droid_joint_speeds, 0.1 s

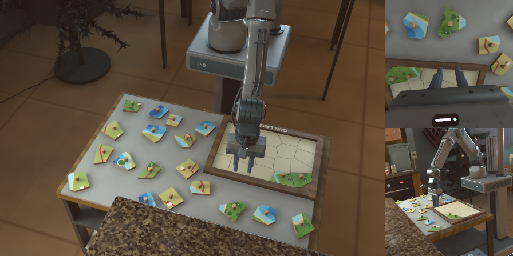R joints -30 45 -12 98 13 34 1, 579 195 859, 8 1 -100, 16 -99 0, 30. Torso joints 544. Base. Camera 1380 305 1864, -66 -22 -72, -32 95 0

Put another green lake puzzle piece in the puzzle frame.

[0.61, -0.06, 0.14, 0.08, -0.11, -0.21, -0.69, 0.73, 0.000, 0.000, 0.000, 0.00]
